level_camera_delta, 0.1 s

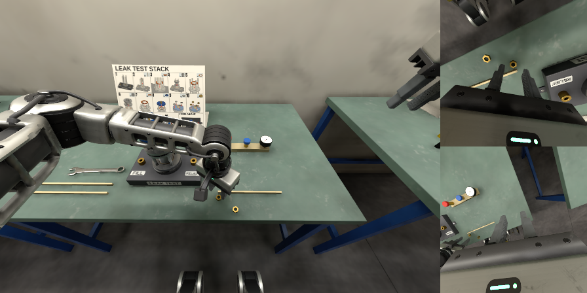R 389 156 281, 5 97 25, 98 0 -20, 29. L -7 424 219, 0 100 0, -80 0 60, 37. Base. Head 0 46. Camera 1281, 0 72 70, 100 0 0

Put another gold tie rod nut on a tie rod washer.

R500500500 L501510501500501500500 B500500500 E500500
